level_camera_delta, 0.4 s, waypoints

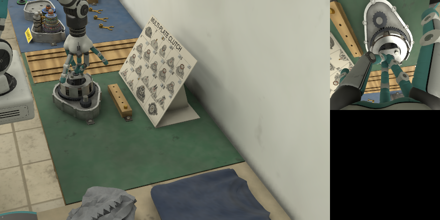R -275 905 1511, 0 100 0, -73 0 69, 0, tips 0 -7 145, 101 -33 138, 8 2 150, -4 6 149, -102 -33 138. Base. Camera 1859, 3 58 81, 100 -6 0

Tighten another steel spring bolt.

R505500502501404500500t500501499i500500501m492498498r504496497l500500500 B500500500
